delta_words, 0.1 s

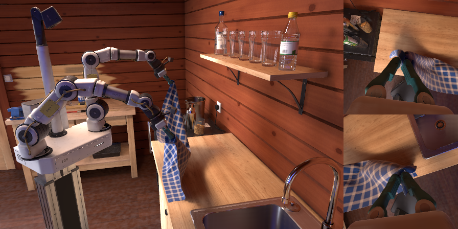R -18 451 1045, 54 84 4, 6 1 -100, 2. L -20 290 1467, 56 81 18, 9 16 -98, 2. Camera 1678, -1 32 95, 100 3 0

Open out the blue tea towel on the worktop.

R left 2 up 56 away 6 tipaway 1 cw 2 tipright 4 close 2 L right 6 up 2 away 50 tipaway 5 tipleft 1 close 2
